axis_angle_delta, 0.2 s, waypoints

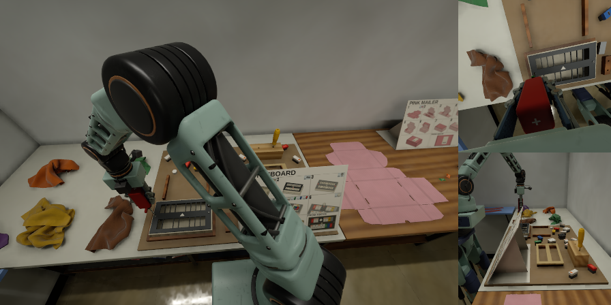R 337 421 193, -1 -1 -100, 6 -100 1, 41. Base. Camera 0 129 780, 69 -5 -73, -8 -100 0

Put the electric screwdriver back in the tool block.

position: 1.6 -2.7 2.5; rotation: 0.06 -0.06 -1.00 0.6; gripper: 3.2
base: -0.1 0.0 0.0
